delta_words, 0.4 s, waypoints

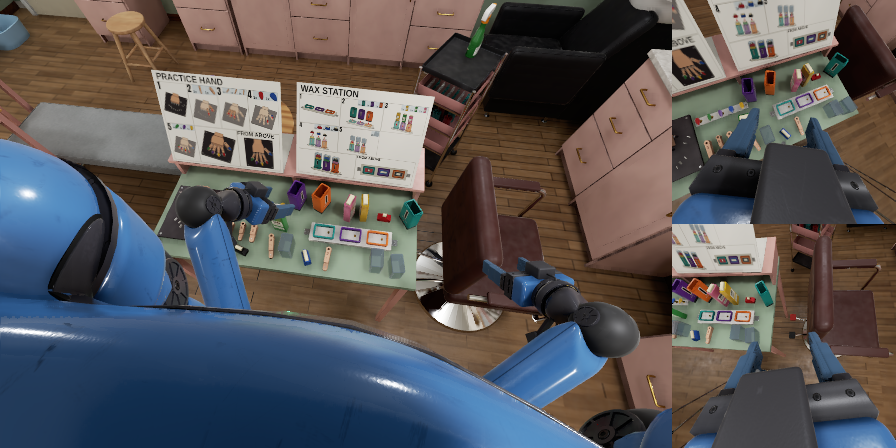R 369 600 203, -5 74 67, 100 0 7, 68. L -144 599 371, 43 74 52, 76 1 -64, 68. Base. Camera 951, 0 89 46, 100 0 0

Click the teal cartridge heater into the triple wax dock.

R left 1 down 1 away 5 tipaway 0 L left 2 down 2 away 4 tipaway 0 B523521588
